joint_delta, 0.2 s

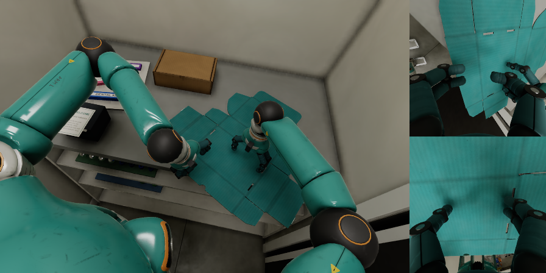R joints 98 31 -83 69 -87 81 -31, 545 -29 26, 2 0 -100, 0 -100 0, 94, tips 0 -56 146, 12 55 147, -12 56 146. L joints 94 50 -77 134 -118 91 97, 394 76 79, 45 0 -89, 88 -15 45, 40, tips 0 29 129, 12 -28 131, -12 -27 131. Torso joints 472. Base. Camera 156 -113 667, 45 32 -83, 66 -75 7

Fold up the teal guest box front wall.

R498499500498500499499501t500500500i500500500m500500500 L484428484494468539627501t500500500i500500499m500500500 B500500500
